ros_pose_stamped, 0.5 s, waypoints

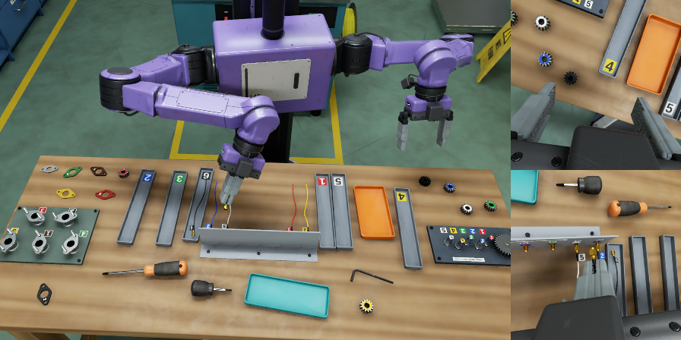R 512 -173 130, 43 -42 -80, -8 -90 43, 3. L 419 331 154, 37 0 -93, 0 -100 0, 94. Base. Camera 1093 -172 950, -62 7 -78, 12 99 0
right_pose: {position: {x: 0.5118, y: -0.1725, z: 0.1303}, orientation: {x: 0.949, y: 0.008, z: 0.225, w: 0.222}}
right_gripper: {position: 0.0029}
left_pose: {position: {x: 0.4188, y: 0.3312, z: 0.1539}, orientation: {x: 0.982, y: 0.000, z: 0.190, w: 0.000}}
left_gripper: {position: 0.0940}
base: {forward: 0.0000, left: 0.0000, turn_left: 0.000}

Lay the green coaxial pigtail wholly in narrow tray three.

right_pose: {position: {x: 0.5001, y: -0.3053, z: 0.1280}, orientation: {x: 0.977, y: -0.034, z: 0.176, w: 0.111}}
right_gripper: {position: 0.0000}
left_pose: {position: {x: 0.4189, y: 0.3308, z: 0.1541}, orientation: {x: 0.982, y: 0.000, z: 0.190, w: 0.000}}
base: {forward: -0.0001, left: 0.0000, turn_left: 0.000}
